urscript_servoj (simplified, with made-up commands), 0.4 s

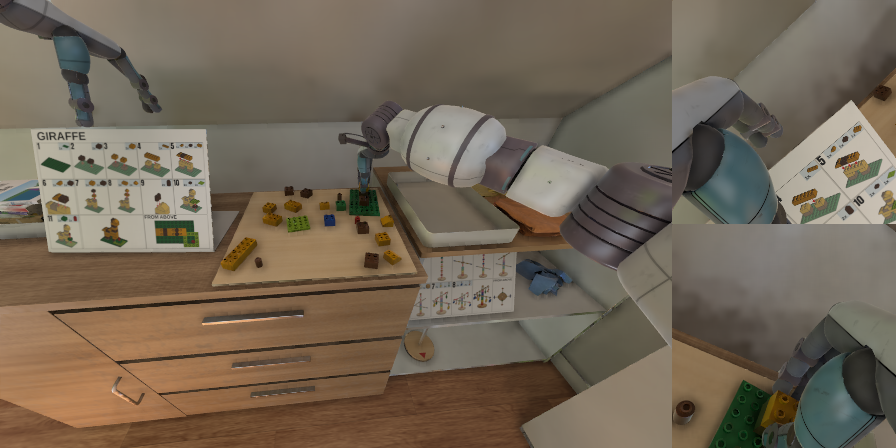R joints 125 16 -85 71 60 -67 51, 971 69 904, 3 4 -100, 99 14 3, 28, tips 21 32 153, 29 80 156, 6 80 155. L joints 112 75 -34 100 80 -98 18, 668 548 1168, 0 0 -100, -100 0 0, 119, tips 21 14 152, 30 -130 154, 6 -130 154. Torso joints 287. Base. Camera 261 18 1251, 79 16 -59, 20 -98 0
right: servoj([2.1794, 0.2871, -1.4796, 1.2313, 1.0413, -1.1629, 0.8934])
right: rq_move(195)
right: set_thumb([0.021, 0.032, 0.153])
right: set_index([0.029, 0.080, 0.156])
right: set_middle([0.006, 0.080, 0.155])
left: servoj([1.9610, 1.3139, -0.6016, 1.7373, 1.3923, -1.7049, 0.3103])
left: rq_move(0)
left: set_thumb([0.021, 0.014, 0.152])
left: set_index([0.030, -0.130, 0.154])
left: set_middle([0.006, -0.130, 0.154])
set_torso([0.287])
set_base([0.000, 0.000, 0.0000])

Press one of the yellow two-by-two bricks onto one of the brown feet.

right: servoj([2.1880, 0.2856, -1.4719, 1.2320, 1.0467, -1.1746, 0.8900])
right: rq_move(167)
right: set_thumb([0.021, 0.024, 0.153])
right: set_index([0.029, 0.090, 0.154])
right: set_middle([0.006, 0.089, 0.154])
